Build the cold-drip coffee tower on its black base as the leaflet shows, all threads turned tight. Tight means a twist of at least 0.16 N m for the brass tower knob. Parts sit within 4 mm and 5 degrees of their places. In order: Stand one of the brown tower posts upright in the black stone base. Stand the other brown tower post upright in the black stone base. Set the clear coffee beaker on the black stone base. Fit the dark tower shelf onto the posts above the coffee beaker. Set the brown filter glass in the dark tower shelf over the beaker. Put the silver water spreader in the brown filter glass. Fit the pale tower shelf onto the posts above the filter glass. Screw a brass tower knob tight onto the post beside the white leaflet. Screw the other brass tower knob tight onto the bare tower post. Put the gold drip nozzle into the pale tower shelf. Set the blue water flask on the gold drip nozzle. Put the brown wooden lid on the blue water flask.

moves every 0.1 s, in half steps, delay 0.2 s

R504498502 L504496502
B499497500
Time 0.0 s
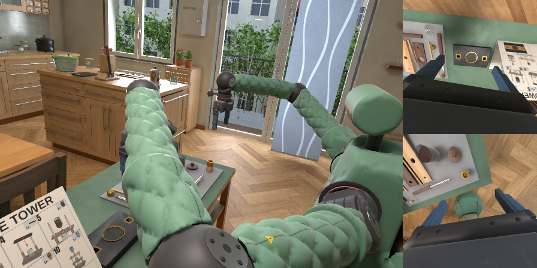C521 R532605559500600500551500586110e640566623 L466598424500600500449500414110e508564306

B497490500
L504496502 B495480500
B492471500
B489461501
B487452501
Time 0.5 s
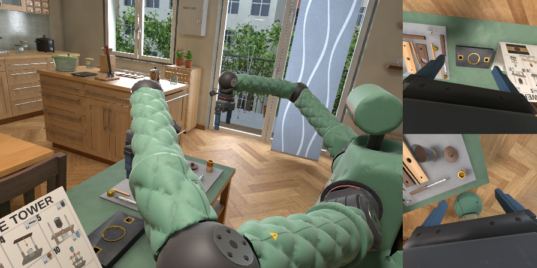C521 R536605563501600500551499586110e643567626 L470598427500600500449500414110e511563309

R503496499 B485445500
B484440500
B482435501
B481432501
B481431500
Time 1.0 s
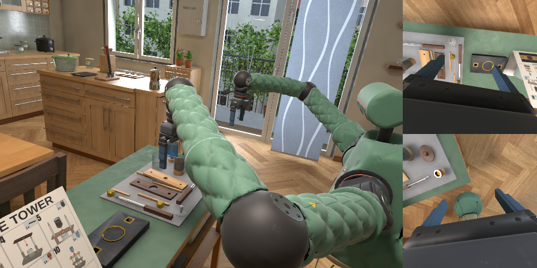C521 R556604583500600500551500586110e662566645 L491598447500600500449500414110e530563327

B482432500
B482434500
B483438500
B484442500
B486449500
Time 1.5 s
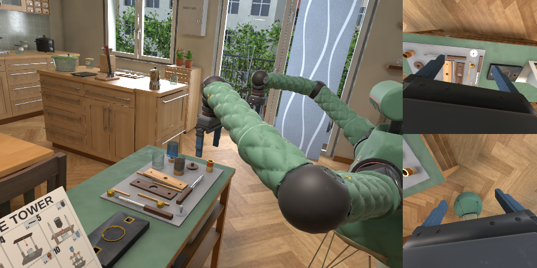C521 R582605608500600500551500586110e687566670 L517598472500600500449500414110e556564352

B488457500
B491466500
B493475500
B496486500
hold
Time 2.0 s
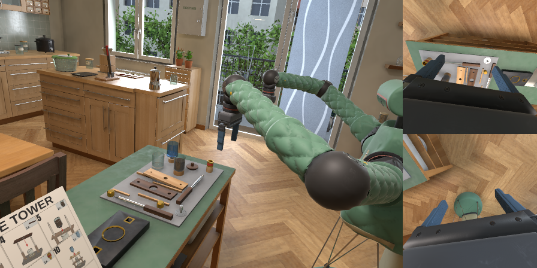C521 R599605625500600500551500586110e705566688 L534598489500600500449500414110e575564370

hold
hold
hold
hold
hold
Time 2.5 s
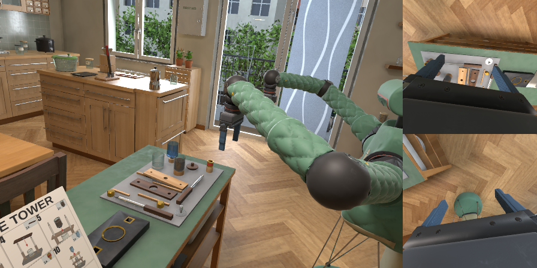C521 R600605625501600500551500586110e708566690 L535598489500600500449500414110e578564372

hold
hold
L483512495497498497460
L462530488493498491460
L439548480491498485460
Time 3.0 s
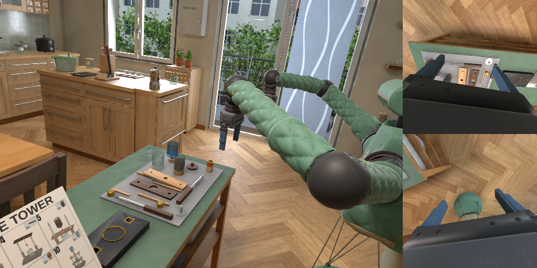C521 R601604626500600500551500586110e708566690 L535598489500600500449500414110e578564372

L423558476490496483460
L418564474489494480462e465500542
L418564474489494480500e462498549
L418562474489496480500e459498556
L416564473489496480500e454504563
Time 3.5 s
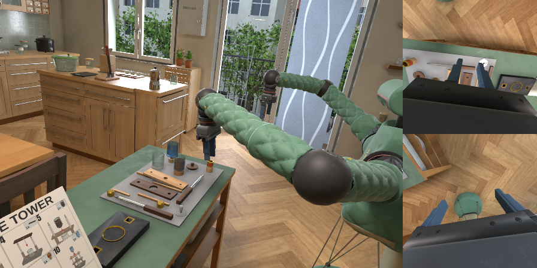C521 R600605626501600500551500586110e708566690 L516613484516598492453500412034e572565378

L417562476488496482500e451506568
L415564475488494482500e448508576
L415564475491494481500e448510582
L415564475491496481500
L417562476489496480500
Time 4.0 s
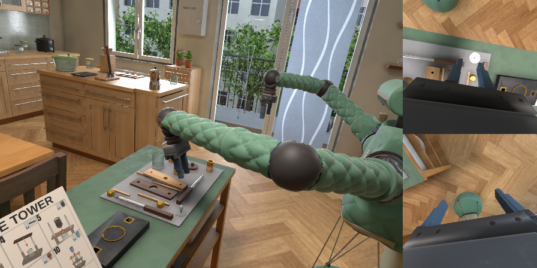C521 R601604626501600500551500586110e708566690 L494630477535592484457500410034e562567391

L417560476489496480500
L419560476490496483500
L426554479492496483500e450548611
L443540485492498488500
L463524491494500493500
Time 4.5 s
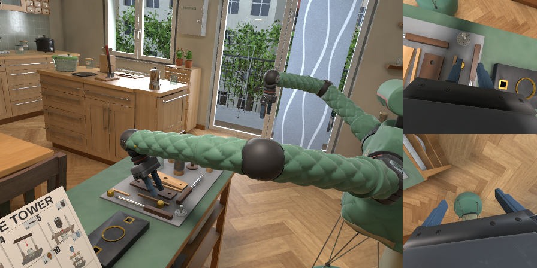C521 R600605626501600500551500586110e708566690 L472647471552582478461500408034e549574413

L484510496497500497500
hold
L503494499
hold
hold
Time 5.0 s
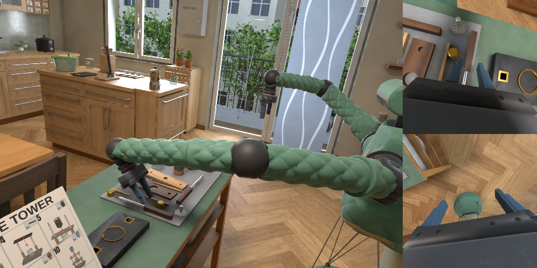C521 R601604626500600500551500586110e708566690 L464653469557579476462500408034e544580425

hold
L504494502
L506492502
hold
hold
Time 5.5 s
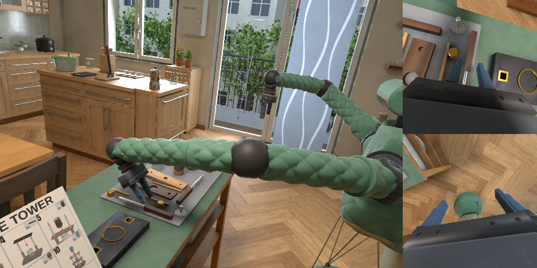C521 R601605626501600500551500586110e708566690 L464653469557579476461500408034e544580425

hold
L504510500
L504524500
L503534499
L503534499
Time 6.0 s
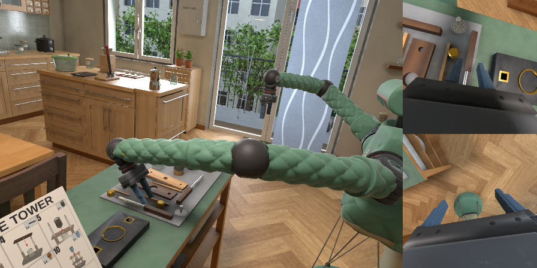C521 R601604626500600500551500586110e708566690 L465654469557579476461500408034e544580425

L504530500
L504520500e492518525
L503508499
hold
hold
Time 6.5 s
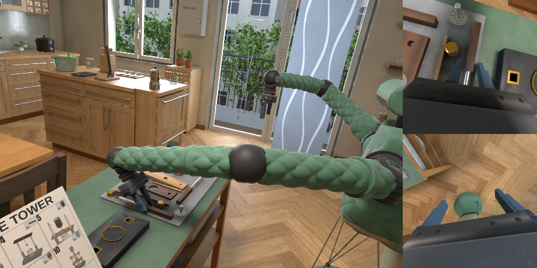C521 R600605626501600500551500586110e708566690 L465662469557579476461500408034e543584426

L504496502502500501466
hold
hold
hold
hold
hold
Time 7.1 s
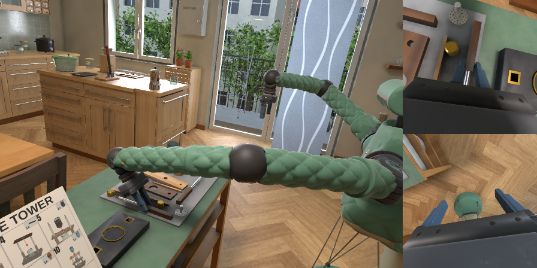C521 R601605626501600500551500586110e708566690 L465662469557579477461501408017e543584426

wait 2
L502472501499500502500
L499448497501500507500
L490428478511500526500e519462460
L480424455519500543500e535468413
L471424435523500553500e548490381
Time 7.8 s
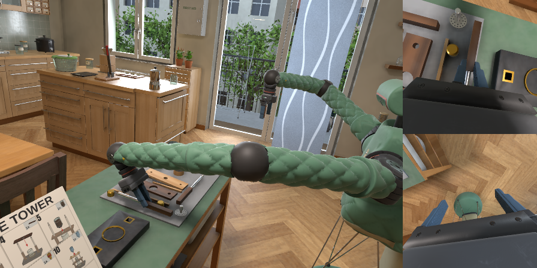C521 R600605626501600500551500586110e708566690 L464656468553581477461500408017e544582424

L467434425523500558500e555506376
L462438421525500558500e560526375
L462438421525500558500
L464440422523500558500
L465442420523500558500
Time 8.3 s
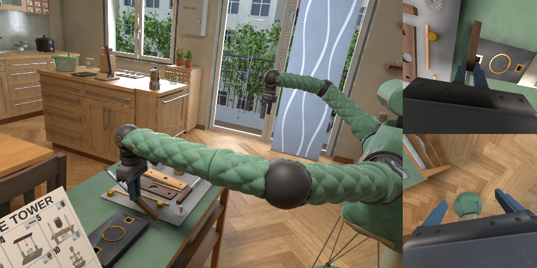C521 R601604625500600500551500586110e708566690 L455639451508600497461500408017e559578391

L462448414525500558500
L462458414525500558500
L460470409525500558500
L462480406523500558500
L465494413521500552500
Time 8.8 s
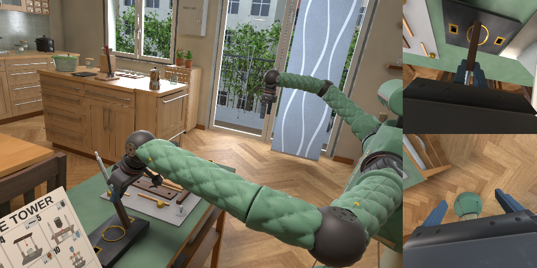C521 R601604626500600500551500586110e708566690 L445627429457589518461500408017e578591363

L471508425519500547500
L482518451513500531500
L493524475506500516500
L500516496
L503506499
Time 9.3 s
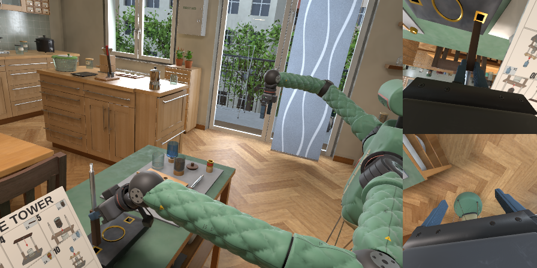C521 R601604626500600500551500586110e708567690 L437628410428563530461500408017e594604349

hold
hold
L504506500
L504516500502502501500
L503520499
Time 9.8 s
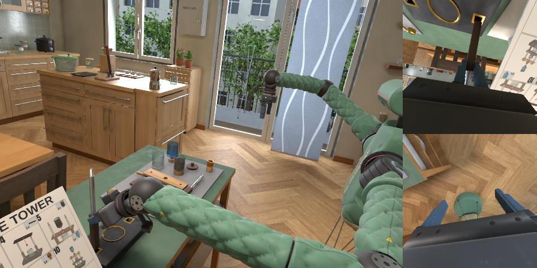C521 R601604626500600500551500586110e708567690 L437630409428562530461500408017e595604348

L503518499
L504518502
L504518502
L504516502
L504512502
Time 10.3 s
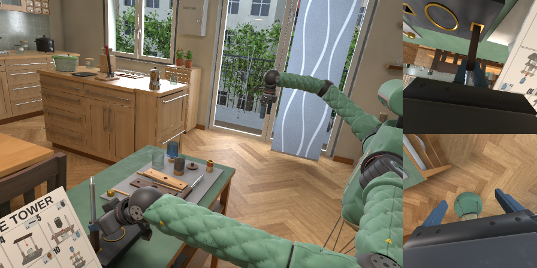C521 R601605626501600500551500586110e708566690 L437637409428561532460501408017e595605348

L502506501
hold
L503498499
hold
L503498499498500499515
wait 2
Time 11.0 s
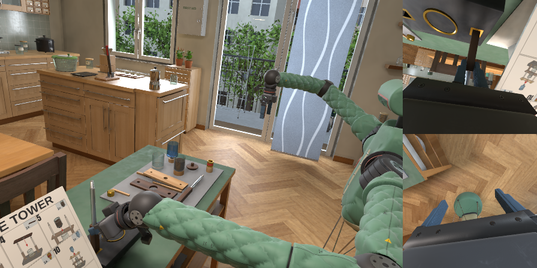C521 R601605626500600500551500586110e708566690 L437639409428561532460501408017e595606348

hold
hold
hold
hold
L504496502
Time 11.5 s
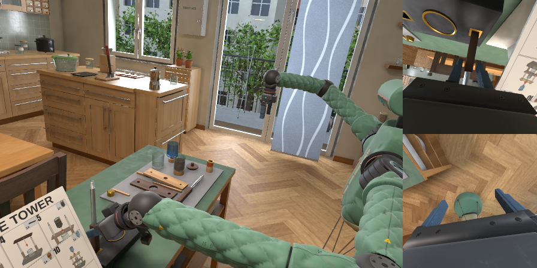C521 R600605626501600500551500586110e708566690 L437640409428562531460500408032e595605348

hold
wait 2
L506468501
L514440497
L540428487
L570434480500502500497
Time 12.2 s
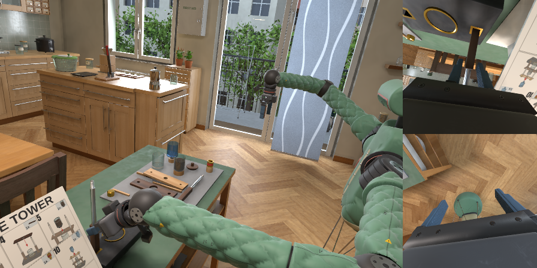C521 R600605626501600500551500586110e708567690 L437636409428562531460500408032e596605347

Re488500497 L592462498496512490500e541530476
L601492532490524478500
L596516576481536468500
L580526599476542464500
L561528611473544462500
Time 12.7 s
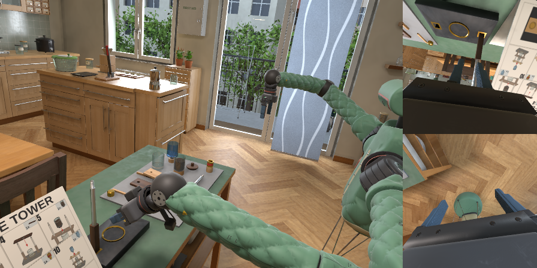C521 R601604626500600500551500586110e708566690 L457627411437570535451500413029e605611342

L560530610470546463500
L559528608468546467500
L559528608467546471500e421440564
L556526604463544474500e417438571
L553522601462544477500
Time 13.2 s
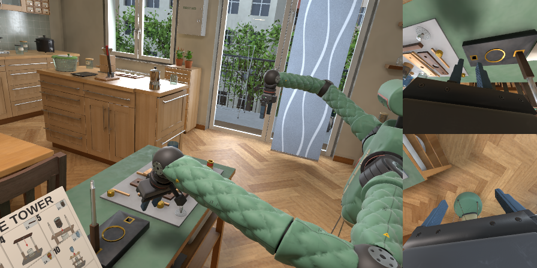C521 R600605626501600500551500586110e708566690 L472636437475592531421500438029e592602350

L553526601459544478500
L551524600458544482500
L548522597458542486500e421450599
L548520597458544491500e425446605
L545518598457544495500e429446611
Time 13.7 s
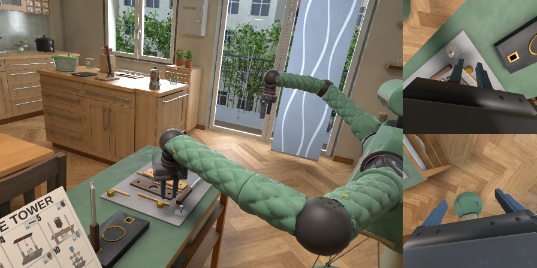C521 R600605626501600500551500586110e708566690 L485643463500600500404500473029e574589368

L544518597457542499500
L541518598456542501500
L540518595457542504500e440462631
L537516596458542506500e446460638
L533512586464538509500
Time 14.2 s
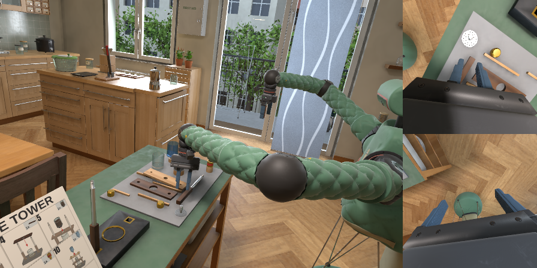C521 R601605626501600500551500586110e708566690 L496649489495592462401500513029e557576395

L526508567472530510500
L517506546482520507500
L508500521492510503500
L506498507497504501500
hold
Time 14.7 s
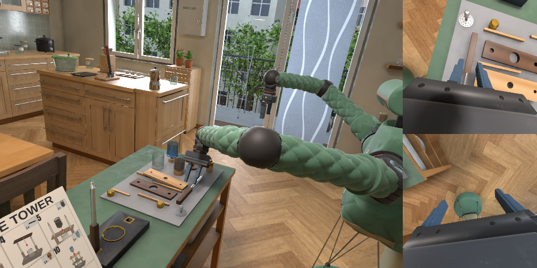C521 R601605626500600500551500586110e708566690 L502652506477579443408500538029e548569420

hold
L502498501
hold
hold
L501498498
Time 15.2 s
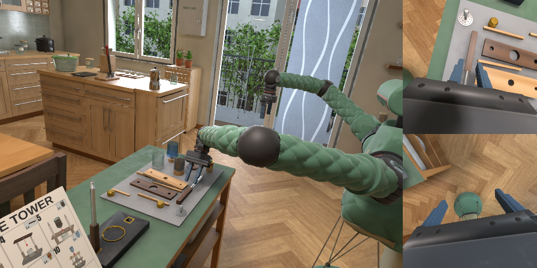C521 R601605626500600500551500586110e708566690 L502653507476579443408500539029e548569422

hold
hold
hold
L503512499
L501526498
L501536498e489516521
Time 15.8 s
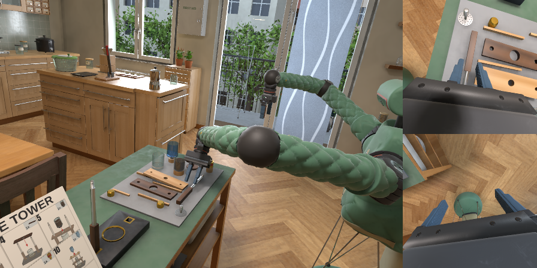C521 R601605626500600500551500586110e708566690 L502653506476579443408500539029e548569421

L500536500
L502528501
L503520499
L503510499
hold
